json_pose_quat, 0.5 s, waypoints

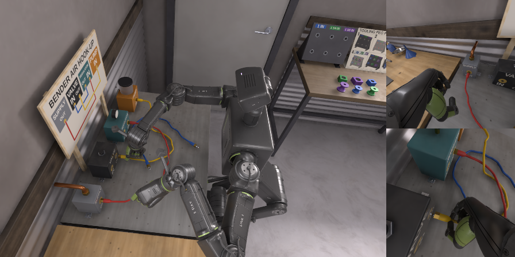R 546 90 915, 33 44 -84, -13 -86 -50, 0, tips 18 39 105, 19 56 107, 6 45 63, -10 43 56, -22 42 51. L 418 305 1052, 31 -31 -90, -71 -70 0, 12, tips 17 -27 107, 17 -66 108, 6 -44 74, -10 -40 66, -22 -39 60. Base. Camera 277 686 1911, -2 -64 -76, -99 -7 9
{"right": {"position": [0.546, 0.090, 0.915], "rotation": [0.244, -0.953, 0.103, -0.147], "gripper": 0.000, "thumb": [0.018, 0.039, 0.105], "index": [0.019, 0.056, 0.107], "middle": [0.006, 0.045, 0.063], "ring": [-0.010, 0.043, 0.056], "little": [-0.022, 0.042, 0.051]}, "left": {"position": [0.418, 0.305, 1.052], "rotation": [0.085, 0.899, -0.377, 0.206], "gripper": 0.012, "thumb": [0.017, -0.027, 0.107], "index": [0.017, -0.066, 0.108], "middle": [0.006, -0.044, 0.074], "ring": [-0.010, -0.040, 0.066], "little": [-0.022, -0.039, 0.060]}, "base": [0.000, 0.000, 0.000]}

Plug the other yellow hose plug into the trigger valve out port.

{"right": {"position": [0.550, 0.088, 0.917], "rotation": [0.242, -0.954, 0.100, -0.148], "thumb": [0.022, 0.062, 0.087], "index": [0.024, 0.033, 0.090], "ring": [-0.010, 0.041, 0.057], "little": [-0.021, 0.040, 0.051]}, "left": {"position": [0.419, 0.305, 1.052], "gripper": 0.013, "index": [0.017, -0.066, 0.107], "ring": [-0.010, -0.040, 0.065], "little": [-0.021, -0.039, 0.059]}}
